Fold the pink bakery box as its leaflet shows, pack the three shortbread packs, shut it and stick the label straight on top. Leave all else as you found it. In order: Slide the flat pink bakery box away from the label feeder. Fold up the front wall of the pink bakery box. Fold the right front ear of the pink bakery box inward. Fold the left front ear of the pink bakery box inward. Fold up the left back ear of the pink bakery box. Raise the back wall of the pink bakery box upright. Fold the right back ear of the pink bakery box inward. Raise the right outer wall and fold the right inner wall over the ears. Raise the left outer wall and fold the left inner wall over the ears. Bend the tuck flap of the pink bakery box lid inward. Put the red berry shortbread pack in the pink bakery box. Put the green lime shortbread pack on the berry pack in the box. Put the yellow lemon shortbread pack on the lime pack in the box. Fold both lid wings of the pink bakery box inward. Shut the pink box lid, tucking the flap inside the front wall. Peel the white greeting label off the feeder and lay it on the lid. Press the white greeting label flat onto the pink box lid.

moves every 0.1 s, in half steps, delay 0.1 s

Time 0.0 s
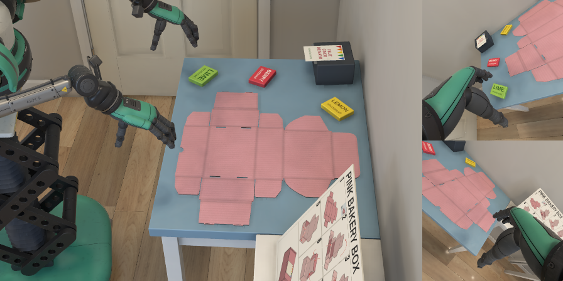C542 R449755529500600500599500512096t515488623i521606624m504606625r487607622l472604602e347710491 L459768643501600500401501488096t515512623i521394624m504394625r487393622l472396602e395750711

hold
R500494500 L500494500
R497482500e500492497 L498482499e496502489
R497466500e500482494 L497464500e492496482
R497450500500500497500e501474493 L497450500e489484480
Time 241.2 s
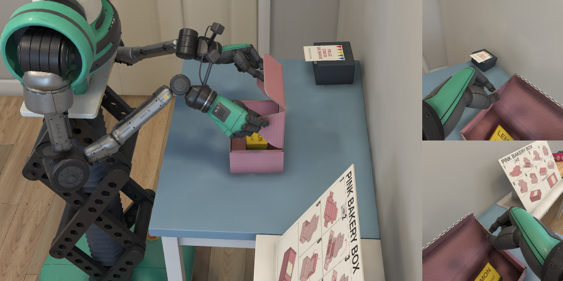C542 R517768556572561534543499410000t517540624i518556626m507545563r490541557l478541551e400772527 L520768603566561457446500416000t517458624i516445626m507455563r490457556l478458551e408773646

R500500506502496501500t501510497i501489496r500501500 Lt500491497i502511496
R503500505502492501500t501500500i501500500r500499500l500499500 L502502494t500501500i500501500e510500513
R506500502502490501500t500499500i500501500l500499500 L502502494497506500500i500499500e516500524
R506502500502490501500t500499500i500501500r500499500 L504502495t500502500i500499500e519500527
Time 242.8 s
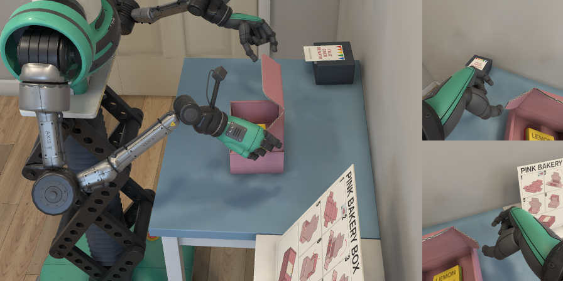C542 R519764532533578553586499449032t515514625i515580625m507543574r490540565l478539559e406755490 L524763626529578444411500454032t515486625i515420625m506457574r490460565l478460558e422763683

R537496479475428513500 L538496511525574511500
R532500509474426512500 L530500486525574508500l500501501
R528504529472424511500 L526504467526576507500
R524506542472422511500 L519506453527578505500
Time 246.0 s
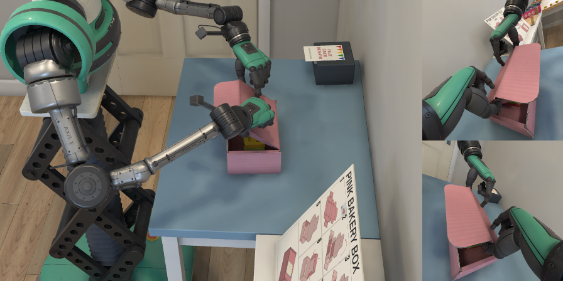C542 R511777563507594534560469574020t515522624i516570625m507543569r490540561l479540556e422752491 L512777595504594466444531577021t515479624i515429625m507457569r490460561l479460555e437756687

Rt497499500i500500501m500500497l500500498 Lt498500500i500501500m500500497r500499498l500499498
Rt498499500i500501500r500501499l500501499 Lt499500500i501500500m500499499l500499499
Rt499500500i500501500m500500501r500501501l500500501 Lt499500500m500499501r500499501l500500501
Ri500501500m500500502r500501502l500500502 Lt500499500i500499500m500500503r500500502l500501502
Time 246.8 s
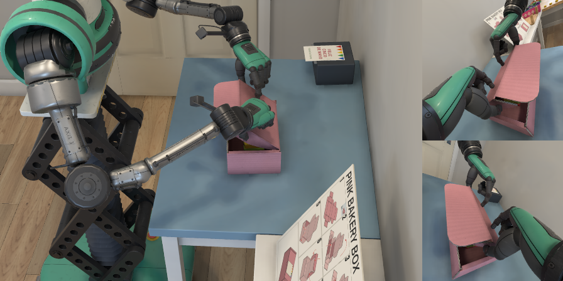C542 R511778563506594534560470574028t514516624i515573625m507543570r490541563l478540557e422752491 L512777595504594466444530577028t513484624i516427625m507456571r490459563l478460557e437756687

Rt501501500i500501500r500500502 Lr500500501
Rm500500502 Ll501500501
L504498498509506502500t501499500l500500501
L514490496529520512500t500499500l500500499
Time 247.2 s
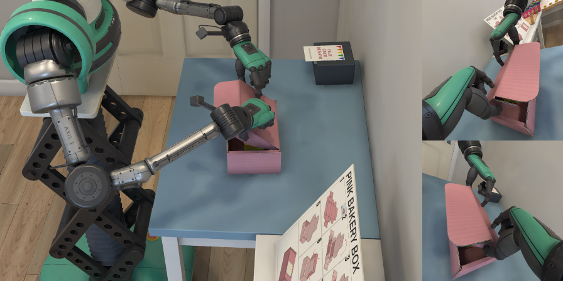C542 R511778563506594534560470574029t514515624i515574625m507543572r490541564l479539558e422752491 L512777595503595468445528579029t514485624i515426625m507456572r490459564l479460558e439756687

L522482493551530520500t500501500m500500499l500500499
Rl500500501 L523474488564528526500t500501500i501499500
L520472486563514531500t500501500i500498500
L520476486550490537500t500501500i500497500
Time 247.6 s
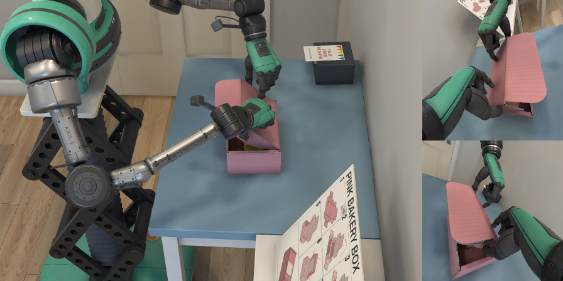C542 R512777563506594534560469574029t514515624i515575625m507543573r490541565l479539559e422752491 L515774595483598507458486590033t513488625i516424625m507456571r490459564l479460557e461746674

L523486488536468544500t501506500i500492500m500500501l500500501
L528496492523448546500t501511500i500487501m500500502r500500501l500500502
L532502491516438548500i499487501m500500503r500500502
L533506486508434552500t501505500i500492500
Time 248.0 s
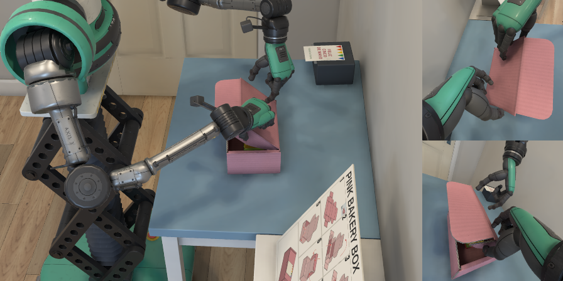C542 R511778563506594534560469574030t514515624i515576625m507543573r490541565l479539559e422752491 L520772593449585513443455569048t514497625i515411626m507456573r490459565l478460559e471740660

L531508479499432557500r500501501
L528510474492428559500l501501501e519474472
L526514470489426556500e513480485
L526516470487428552500e505494485
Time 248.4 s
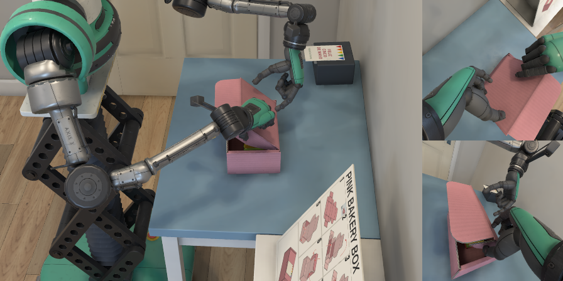C542 R511778563506594534560469574030t514515624i515576625m507543573r490541565l479539559e422752491 L524773587421557478439432541051t515498625i515408625m507456574r490460566l479461560e476735652

L519522469486438546500
L512530474490454533500
L504540483494474516500
L491552492501492493500
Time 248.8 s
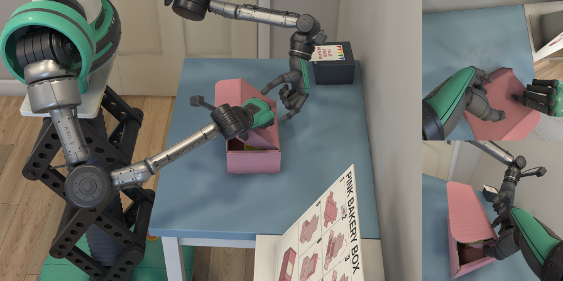C542 R511778563506594534560469574030t514515624i515576625m507543573r490541565l479539559e422752491 L527778580422535448446421528051t515498625i515408625m507456574r490460566l479461560e474738649

L483552498506504481500
L486534501
L494510500500502494500
hold
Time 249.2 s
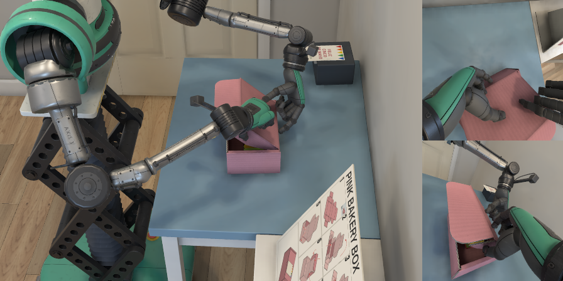C542 R511778563506594534560469574030t514515624i515576625m507543573r490541565l479539559e422752491 L525785580425542450440425527051t515499625i515408625m507456574r490460566l479461560e471742651

hold
R499482486500502500500 L499502502501502496500
R496462470499506502500 L497502503502502494500
R491438471499522507500 L495502503502502491500
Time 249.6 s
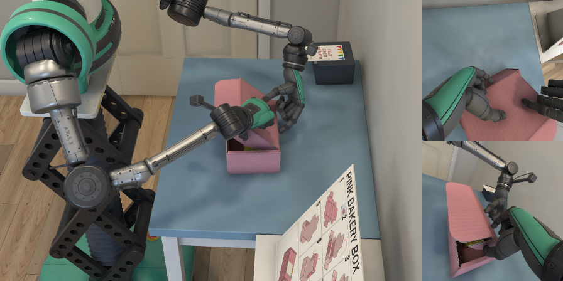C542 R511774560506594534561470573029t514515624i515575625m507543573r490541565l479539559e421751489 L525785580425544450438426527052t517500625i515408625m507456574r490460566l479461560e471742652

R486430483497540513500t501499500i500505500m500500502r500499501l500500501 L495502503502502491500t497498500
R479436490497552516500 L495502503501502493500
R477452493497558516500 L496502505501502493500t496497499
R478474510500560513500
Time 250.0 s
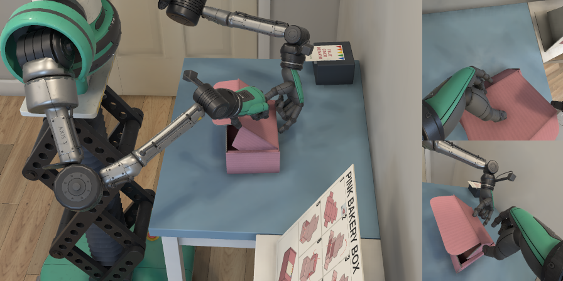C542 R507762557507595529584478550032t515515624i515579625m507543575r490540566l479539560e418747484 L524785581427548452435429527052t517499624i515408625m507456574r490460566l479461560e470744654

R480492530501560511500 Lt495497500
R481502555504560511500 Lt495497500
R481500571503560508500 Lt494497500
R483498578505556507500
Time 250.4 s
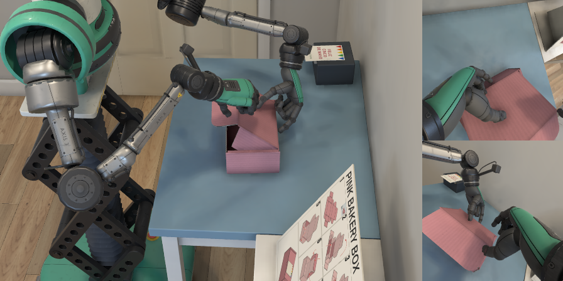C542 R503762566512595527598485511032t515515624i515579625m507543575r490540566l479539560e420755494 L524785581427549452435429527052t516499624i515408625m507456574r490460566l479461560e470744654

R485498572505548504500
R490504552504532501500 Lt495497500
R495512530501516496500
R498534511499506486500
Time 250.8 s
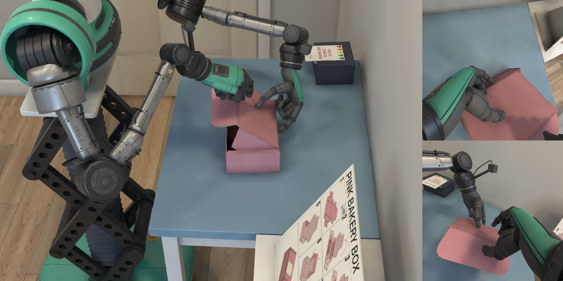C542 R501762577517595527598486487032t515515624i515579625m507543575r490540566l479539560e424762507 L524785581427549452435429527051t515498624i515408625m507456574r490460566l479461560e470744654

R500550503495502472500
R500550500492502451500
R503538503489500433500
R513530503489500424500 Lt499499501
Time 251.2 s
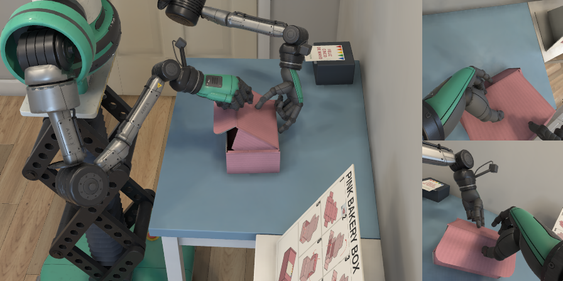C542 R503770577546586522589457486035t515512624i515579625m507543575r490540566l479539560e410763502 L524786581427549452435429527049t512496624i516408625m507456574r490460566l479461560e470744654

R520528504488498429500t500503500e442506503 Lt500500501i499501500
R516522503492498454500t500505500 Lt503502500
R510514501t499505500
R508506499500500494500t499505500 Lt503502500i499505501
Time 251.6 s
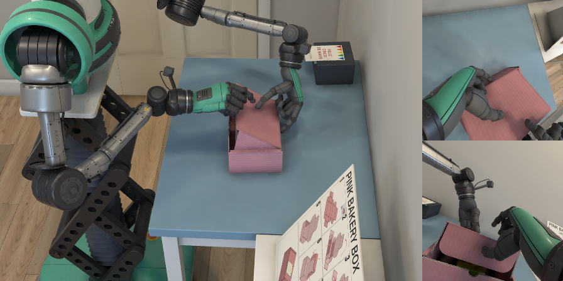C542 R506773578571568519570430489034t516513624i515579625m507543575r490540566l479539560e402764503 L525785581428549452434430527052t514497624i515405625m507456574r490460566l479461560e470744654

hold
Li500505501
Lt500499500
R505502497 Lt500492500i500509501m500500499r500500499l500499499
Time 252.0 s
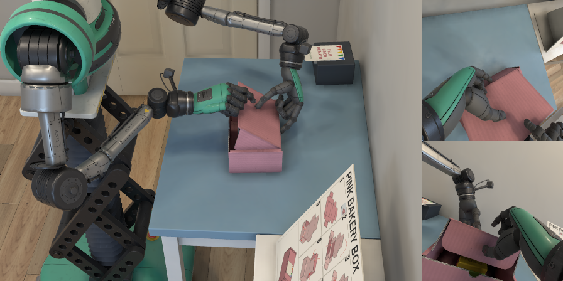C542 R506773578572567519570429490032t515515624i515579625m507543575r490540566l479539560e402764503 L525785581428549452434430527052t515499625i515406625m507456574r490460566l479461560e470744655

Lm500500497r500499498l500500498
R504510493 L496502499502502494500r500500497l500500498
R497526485497502500500 L493506499504506480500m500500497l500500498
R486534483 L489508501505508467500m500500497r499500497l500499498
R475530489497502495500t498502500 L486510501506508460500t499495500i500509500m500500497l500499498
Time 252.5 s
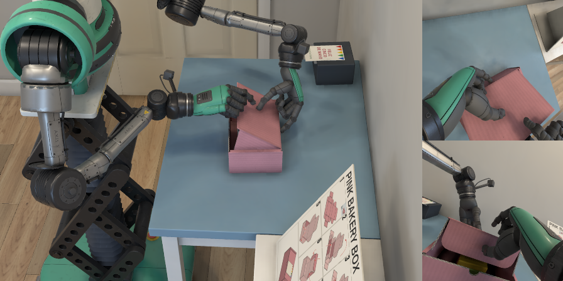C542 R505776576571568518570429490032t516515624i515579625m507543575r490540566l479539560e400763502 L525786581431556454429436528047t517495625i515408626m507456570r491460563l479461557e468746658

R466516497498500493500 L486510501504506464500t498495500i500507500m500500497r500499497l500499498
R463504497498498496500t498503500 L486508501504504471500t497497500i500504500l500499498
R472494486500484506500 L489508501501502477500t497498500i500502500r500499499
R487490473501462520500t500499500 L490508499500500479500t497499500m500500501l501500500
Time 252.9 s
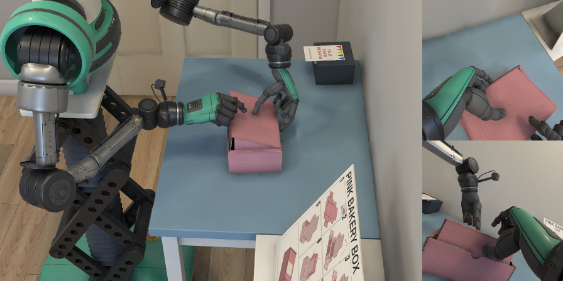C542 R498779576573566518568427491031t514516624i515579625m507543575r490540566l479539560e395760498 L523788581444572458417452529046t518495625i515412626m507456567r490459560l478459554e463749664

R500484460501450530500t501498500e544398379 L493508499500500479500t497498500i500502500m500500502r500500502l501501501
R506482453500456534500e557386388 L493510499500500479500i500501500m500500503l501501502
R513484451494470534500e560392415 L494508500499500480500m500500503r500500502l500501502
R518488452488482535500e558402439 L493510502499500480500r500500502
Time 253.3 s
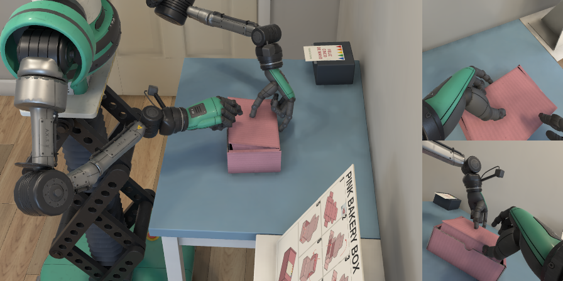C542 R497777569550578537580442514032t515515624i515579625m507543575r490540566l479539560e405740477 L522789581455579458411465529045t517495624i515413626m507456569r490459562l479460556e459752668

R521488455486488535500 L495508503499500483500m500500502l500500502
R524492454481490534500 L493508502499500483500t498499500r500500502
R522494459481490531500 L496508502499500486500
R519494466485492527500 L494508500499500486500m500500501
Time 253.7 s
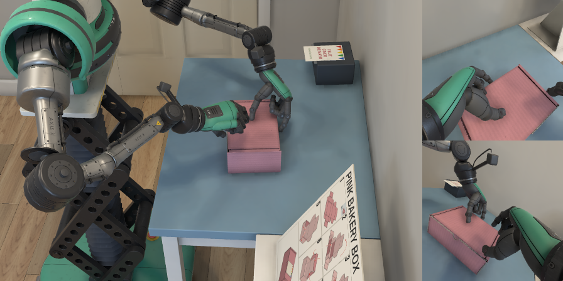C542 R501776559528591530589464527032t515514624i515579625m507543575r490540566l479539560e415726471 L521790581465583457407476529044t518493625i515412626m507456572r490459564l479460558e456753671

R511496478489494519500
R505498491 L496506499500500494500t497503500i500497500
Lt497505500i500496500m500500502r500500502l500500501
Lt497506500i500496500
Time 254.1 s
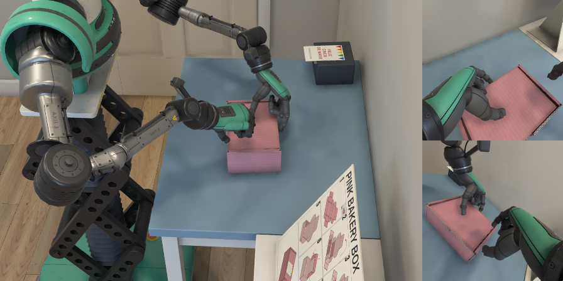C542 R503775556517595525591475533032t515514624i515579625m507543575r490540566l479539560e418723470 L522790581469584456406480529046t518495625i515411626m507456573r490459564l479460558e455753672

Lt496505500r500501501
Ll500501501
L500500500500500500500t495502500
Lt495501499
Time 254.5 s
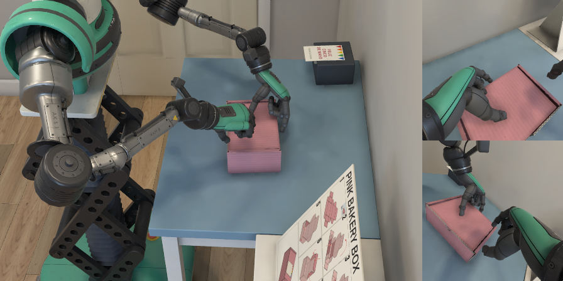C542 R503775555517595525591475533032t515514624i515579625m507543575r490540566l479539560e418723470 L521790581469584457406480529053t517500625i515408626m507456574r490460566l478461560e455754672

Lt495500499
Lt497498499
hold
Lt498497500
R499500502 L500502503t498497500
R497500503 L500504503t498496501
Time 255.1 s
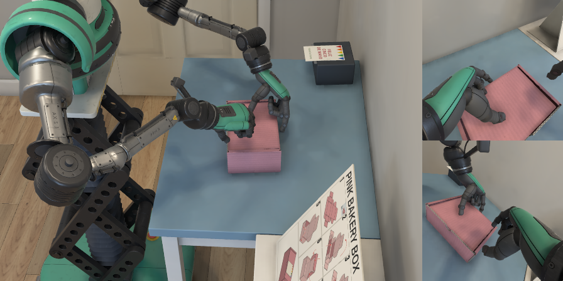C542 R502775556517595525591475533032t515514624i515579625m507543575r490540566l479539560e418723470 L521790581469584457406480529053t514501624i515408626m507456574r490460566l478461560e455753672

L500506503500502497500
Lt498495501
Lt497495500
R500500500 Lt496494500
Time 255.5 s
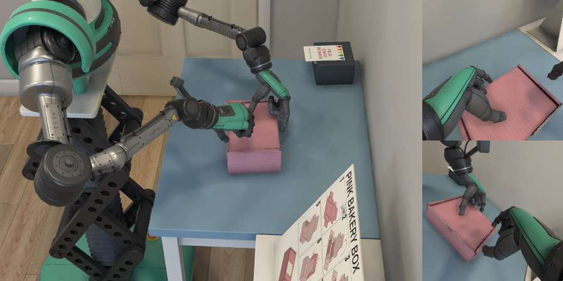C542 R502775556517595525591475533032t515514624i515579625m507543575r490540566l479539560e418723470 L521790582469585457406481530053t516500624i515408626m507456574r490460566l478461560e455753672

hold
L504494501t498494500i500503500
L513460503t499489500i500509500
L524428512497498492500t499487500i500511500
L525420538491496479500t501488500i500511500
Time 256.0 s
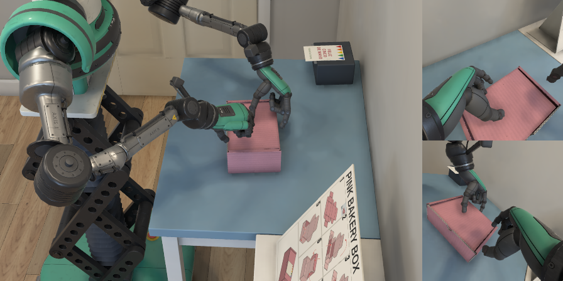C542 R502775556517595525591475533032t515514624i515579625m507543575r490540566l479539560e418723470 L524783582470585456406482529039t515491624i515416626m507456574r490460566l478461560e457752673

L522434569486494467500t500489500i500511500
L517446602480492453500t500490500i500511500
L516456622475490444500t500492500i500506500
L517468633474488438500t500498500i500504500
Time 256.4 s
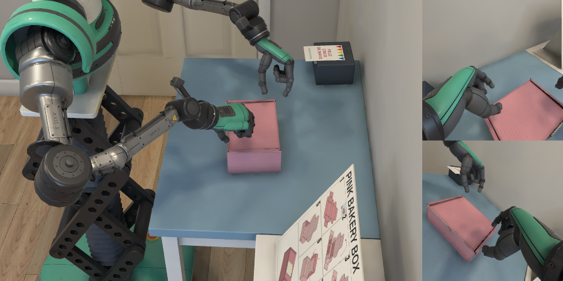C542 R502775556517595525591475533032t515514624i515579625m507543575r490540566l479539560e418723470 L529772600498584445404514524021t515478624i515429626m507456574r490460566l478461560e444750690

L517478633477488438500t500498500
L521490626480490443500i500505499
L525502622485492447500t500501500i500501500
L534514629486490449500t500499500e497406561
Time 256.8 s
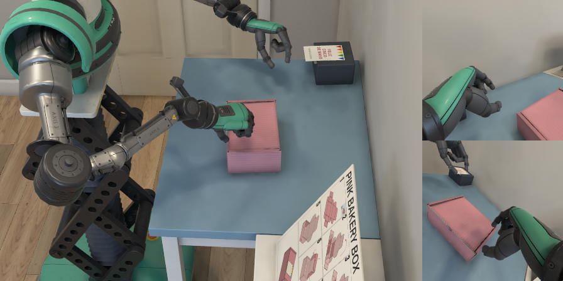C542 R502775556517595525591475533032t515514624i515579625m507543575r490540566l479539560e418723470 L533769624533569435416553514018t515477624i515432625m507456574r490460566l478461560e429739707

L536522639488488447500e508432536
L533532634488490450500e509480508
L532538620490492457500
L531544590492494467500
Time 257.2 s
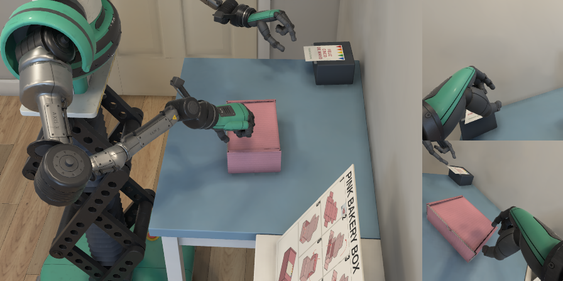C542 R502775556517595525591475533032t515514624i515579625m507543575r490540566l479539560e418723470 L541773651558548434438579504018t515476624i515431626m507456574r490460566l478461560e431732711

L528554559494496476500
L526576528
L519584509
L511556499
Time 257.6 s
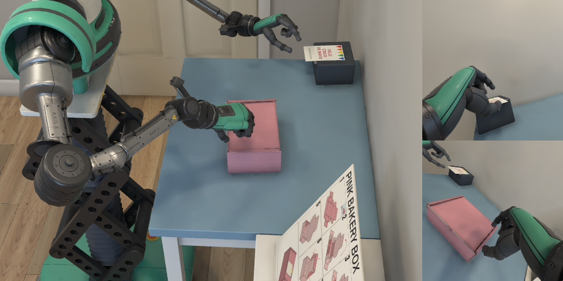C542 R502775556517595525591475533032t515514624i515579625m507543575r490540566l479539560e418723470 L547787659563540434447585501018t515476624i515431626m507456574r490460566l478461560e438742702

L504522498
L500500500
hold
hold
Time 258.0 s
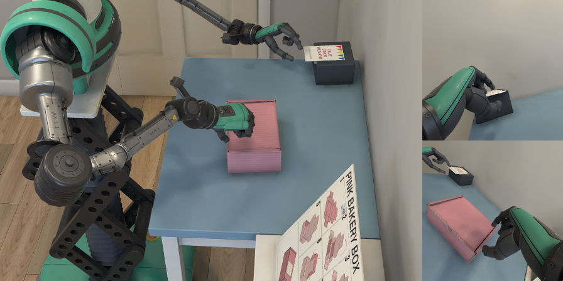C542 R502775556517595525591475533032t515514624i515579625m507543575r490540566l479539560e418723470 L547789659563540434447585500018t515476624i515431626m507456574r490460566l478461560e439744700

L514500499
L534500497
L546500495
L549500495
